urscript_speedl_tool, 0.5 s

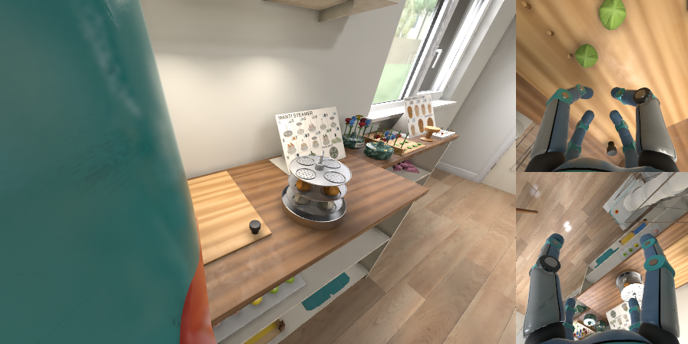R 328 -79 15, 0 100 0, -50 0 87, 126, tips 0 -73 123, 72 0 123, 0 72 123, -72 0 123. L -280 344 379, 0 100 0, -59 0 81, 39, tips 0 26 123, 26 0 123, 0 -26 123, -26 0 123. Base. Head 60 32. Camera 471, 0 53 85, 100 0 0

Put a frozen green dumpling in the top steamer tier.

speedl(in_tool([0.000, 0.000, 0.000, 0.00, 0.00, 0.00]), a=5) # right
rq_move(0) # right
set_thumb([0.000, 0.000, 0.000]) # right
set_index([0.000, 0.000, 0.000]) # right
set_middle([0.000, 0.000, 0.000]) # right
set_ring([0.000, 0.000, 0.000]) # right
speedl(in_tool([0.117, 0.025, 0.087, 0.00, 0.00, -0.37]), a=5) # left
rq_move(177) # left
set_thumb([0.000, 0.000, 0.000]) # left
set_index([0.000, 0.000, 0.000]) # left
set_middle([0.000, 0.000, 0.000]) # left
set_ring([0.000, 0.000, 0.000]) # left
set_base([0.000, 0.000, 0.000])
set_head([0.00, 0.00])
